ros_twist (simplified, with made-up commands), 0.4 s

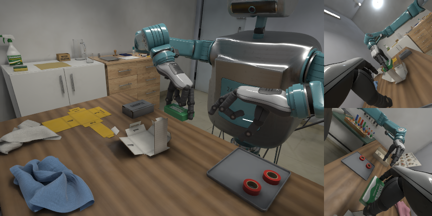R 514 -9 172, 0 0 -100, 4 100 0, 55, tips 15 0 125, 15 96 126, 6 45 63. L 509 150 192, 14 -47 -87, -26 83 -49, 52, tips 15 -1 124, 15 -92 125, 6 -44 74. Base. Camera 902 358 408, -60 -69 -40, -76 65 3

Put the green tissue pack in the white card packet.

right_twist: {linear: {x: 0.000, y: 0.000, z: 0.000}, angular: {x: 0.00, y: 0.00, z: 0.00}}
right_gripper: {position: 0.040}
right_thumb: {thumb_x: 0.000, thumb_y: 0.000, thumb_z: 0.000}
right_index: {index_x: 0.000, index_y: 0.000, index_z: 0.000}
right_middle: {middle_x: 0.000, middle_y: 0.000, middle_z: 0.000}
left_twist: {linear: {x: 0.000, y: 0.000, z: 0.000}, angular: {x: 0.00, y: 0.00, z: 0.00}}
left_gripper: {position: 0.052}
left_thumb: {thumb_x: 0.000, thumb_y: 0.000, thumb_z: 0.000}
left_index: {index_x: 0.000, index_y: 0.000, index_z: 0.000}
left_middle: {middle_x: 0.000, middle_y: 0.000, middle_z: 0.000}
cmd_vel: {linear: {x: 0.076, y: -0.215}, angular: {z: -0.074}}
